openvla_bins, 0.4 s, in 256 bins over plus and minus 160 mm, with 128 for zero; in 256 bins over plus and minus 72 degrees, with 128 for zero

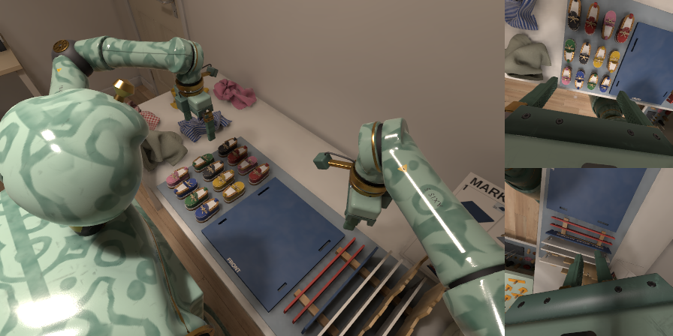R 202 104 564, 2 65 76, 29 -73 62, 22. L -155 -123 797, 2 65 76, 66 56 -50, 110. Base. Camera 799, -2 -65 -76

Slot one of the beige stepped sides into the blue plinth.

164 159 130 129 172 179 51 128 128 128 128 128 128 255 128 128 128
